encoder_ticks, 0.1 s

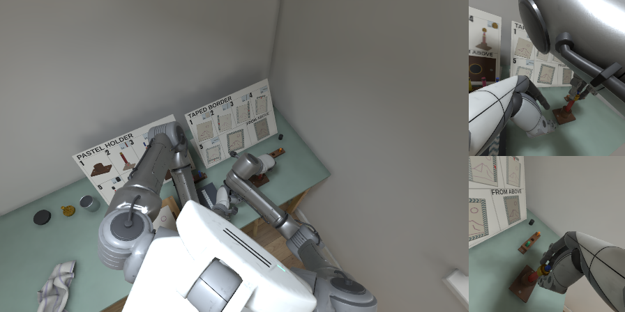R joints 28 2 -54 94 -14 -110 90, 552 -5 114, 0 0 -100, 80 -60 0, 20, tips 15 30 134, 27 67 136, 7 64 135, -11 47 60. L joints 67 25 -140 124 -13 -106 -150, 431 53 113, 49 -58 -64, -76 -64 0, 13, tips 15 -30 134, 17 -71 136, 7 -47 80, -11 -43 71. Torso joints 822. Base. Camera 57 -23 1139, 46 13 -88, 28 -96 0
2366,2075,1436,3121,1888,792,3073,20,15,30,134,27,67,136,7,64,135,-11,47,60,2814,2336,452,3464,1901,845,346,13,15,-30,134,17,-71,136,7,-47,80,-11,-43,71,822,0,0,2048

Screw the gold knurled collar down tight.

2364,2079,1435,3127,1891,803,3069,22,15,28,134,27,70,136,7,67,135,-11,47,60,2814,2336,452,3464,1901,845,346,13,15,-30,134,17,-71,136,6,-46,79,-11,-43,71,822,0,0,2048
